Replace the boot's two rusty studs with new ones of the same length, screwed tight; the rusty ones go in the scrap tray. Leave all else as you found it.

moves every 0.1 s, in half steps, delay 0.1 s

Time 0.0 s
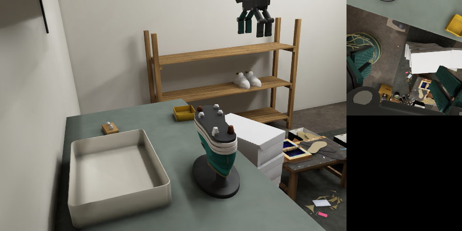C522 R566533512499600500472500596112e653445434

hold
R499500498
R499502496
R495506491499500498500e499500503
R493510485e497500505
R489512480499502496500e496500506
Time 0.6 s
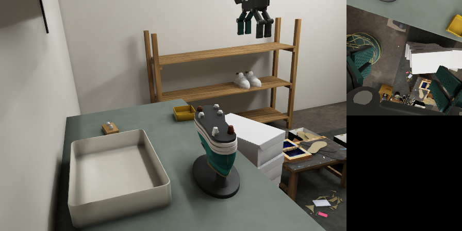C522 R565534511500600500472500596112e653445434

R485516473498502494500e492500509
R481520468498502494500e491500511
R479526463499502492500e492502513
R479528456499502492500e490502516
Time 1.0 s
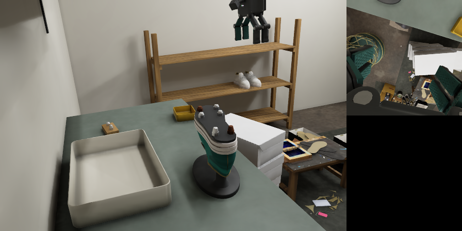C522 R562538505504600499473502596112e651445436

R478528450498502492500e490500516
R478530444498502492500e489500518
R478532438499504490500e488502521
R478534432501504489500e487502523
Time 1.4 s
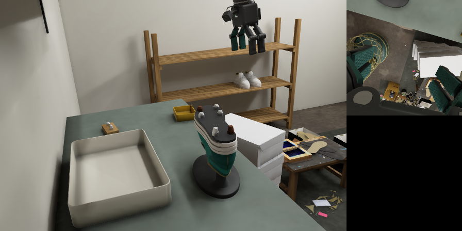C522 R557545494510599498475505597112e649446439

R478534425501502489500e487502523
R481532422499502492500e485502526
R483532415499502492500e486502528
R485530410501502491500e484504528
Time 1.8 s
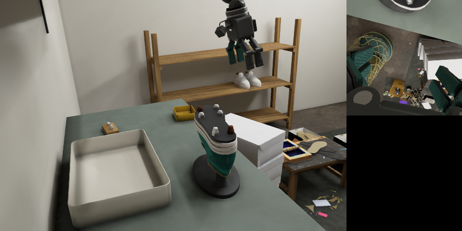C522 R552553477518598498478506597112e646446443

R488528405504502492500e485504530
R493524399504502494500e485504532
R498520398503504495500e485506532
R502516396503504495500e483506533
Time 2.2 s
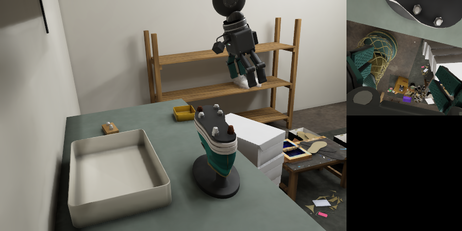C522 R549559456524597501479504598112e642447449

R507512391503502497500e483506537
R512506389504502499500e483506537
R522502392504506501500e483508539
R528502398507512502500e484510541
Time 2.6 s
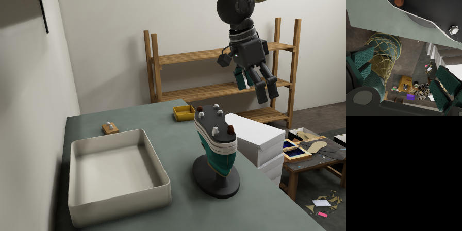C522 R550561433526596504482500598112e639448455

R532502412507516502500e484510541
R537504425505520503500e484510541
R538504437505522503500e484510541
R541502445508524504500e483512539
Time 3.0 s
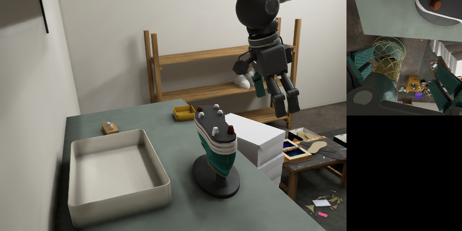C522 R557561414525597507495494600112e636450462

R541502453508526504500e485512538
R541502457508528504500e485512537
R541502464508530506500e485512537
R539500466508528506500e486512536
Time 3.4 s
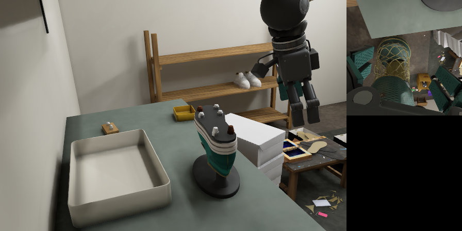C522 R566562404524597509515488598112e633452469

R538498469506528506500e486514534
R539498471504528507500e488514533
R539496472504528507500e488512533
R538494475505528509500e487514532
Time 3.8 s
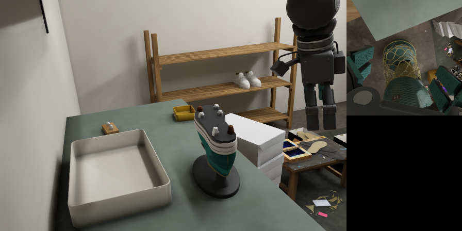C522 R574562397520598509536484592112e630455476

R536492476503528510500e489514531
R534490476502526508500e489514531
R534490481501524508500e488514529
R532490481501524508500e490512528
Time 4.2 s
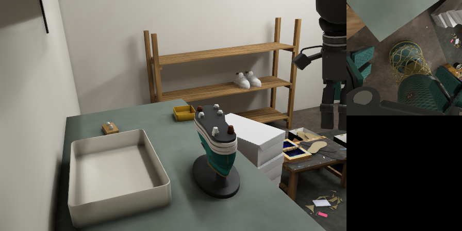C522 R582560391515598508555485582112e628457482

R530488484501524508500e492512526
R530488484499524509500e492512526
R527488487499522509500e493512525
R526490489498520507500e492512521
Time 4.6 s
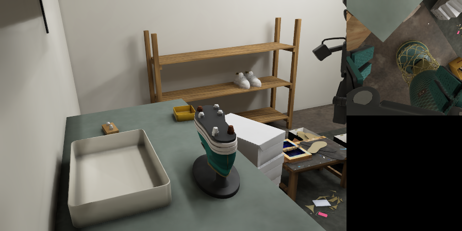C522 R589557388510599506570489571112e627460488

R524490490498520507500e492512521
R522490491498518507500e494510519
R520490491497516505500e495510516
R517490493497516505500e495510516
